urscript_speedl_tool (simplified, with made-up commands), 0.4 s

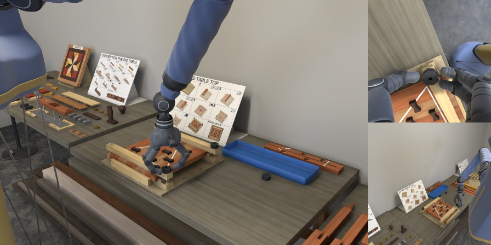R -76 637 1119, 0 100 0, -95 0 -30, 42, tips 0 -33 158, 15 32 160, -15 32 161. Base. Camera 724, -1 37 93, 100 2 0

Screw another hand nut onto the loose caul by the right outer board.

speedl(in_tool([-0.005, -0.002, -0.001, 0.01, 0.00, -1.76]), a=5)
rq_move(213)
set_thumb([0.000, 0.020, -0.001])
set_index([0.000, -0.019, 0.000])
set_middle([0.000, -0.019, -0.002])
set_base([0.000, 0.000, 0.000])
